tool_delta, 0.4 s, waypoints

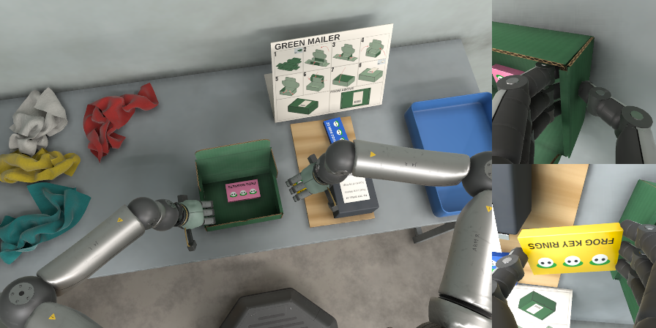R 189 1179 339, -6 99 13, -90 0 -43, 93, tips 0 -58 145, 23 52 147, 0 53 147, -23 53 147. L -117 1246 259, 34 92 19, -92 37 -11, 5, tips 0 12 144, 23 -9 147, 0 -10 146, -23 -9 146. Base. Camera 1302, 0 95 32, 100 0 0

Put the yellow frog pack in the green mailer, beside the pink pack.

R524531498504500531485t500525500i500484500m500485500r500486500 L500500500501500500495t500476488i500517492m500513493r500519490 B500500500
